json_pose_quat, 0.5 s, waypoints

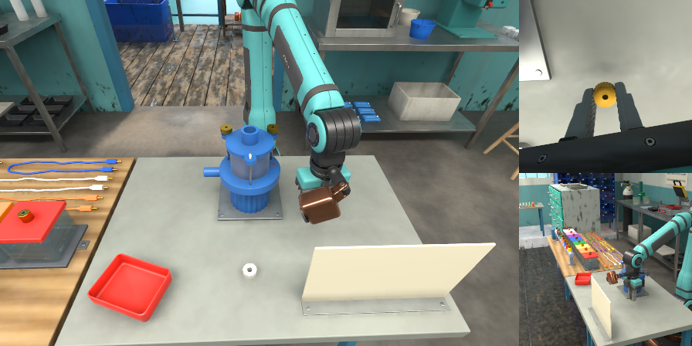R 463 110 53, 0 0 -100, -19 98 0, 24. Camera 927 -60 582, -75 4 -66, 4 100 2
{"arm": {"position": [0.463, 0.110, 0.053], "rotation": [0.001, 0.093, -0.996, -0.002], "gripper": 0.024}}

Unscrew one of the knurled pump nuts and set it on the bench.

{"arm": {"position": [0.462, 0.112, 0.017], "rotation": [0.001, 0.002, -1.000, -0.002], "gripper": 0.015}}
